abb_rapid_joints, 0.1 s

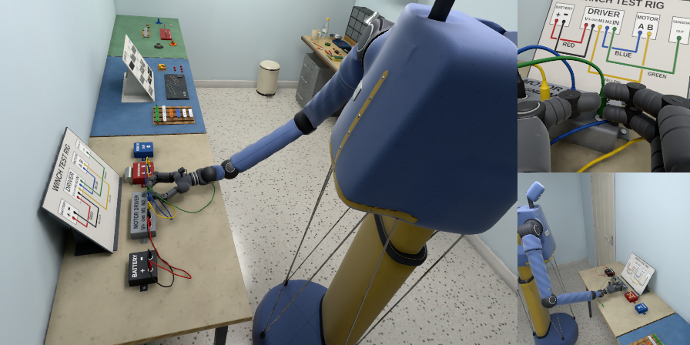R joints 13 33 -50 86 15 10 121, 824 -107 69, 85 53 -4, 53 -84 8, 2, tips 0 -15 159, 15 8 160, -15 10 160. Torso joints 932. Base. Camera 407 807 1017, -1 -77 -64, -99 -9 13
MoveAbsJ [12.9,33.2,-50.2,85.6,15.4,10.1,120.6], vmax, fine, tool0;
g_MoveTo 1.6;
Set_thumb [0.0,-14.7,159.0];
Set_index [15.2,8.4,160.0];
Set_middle [-15.2,10.3,160.4];
Set_torso [931.6];
Set_base [0.0,0.0,0.0];

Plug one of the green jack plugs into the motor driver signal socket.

MoveAbsJ [12.8,32.9,-50.2,84.6,15.5,10.9,120.5], vmax, fine, tool0;
g_MoveTo 0.0;
Set_thumb [0.0,0.3,150.0];
Set_index [15.2,-1.6,154.0];
Set_middle [-15.2,-1.7,153.4];
Set_base [-0.1,0.1,0.0];
